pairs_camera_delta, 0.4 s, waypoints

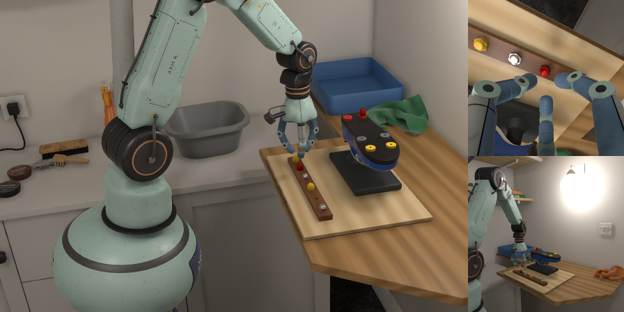R 168 -17 1532, 8 88 46, -7 -46 89, 26, tips 0 -21 146, 18 10 146, -18 11 147. Base. Camera 1690, -7 -88 -46

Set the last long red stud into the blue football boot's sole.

position x=+3 y=+35 z=+17 rotation rx=-0.4 ry=-4.9 rz=-2.5 grip=+1 thumb thumb_x=+0 thumb_y=+0 thumb_z=+0 index index_x=+0 index_y=+0 index_z=+0 middle middle_x=+0 middle_y=+1 middle_z=+0 | base forward=+0 left=+0 turn_left=+0.0
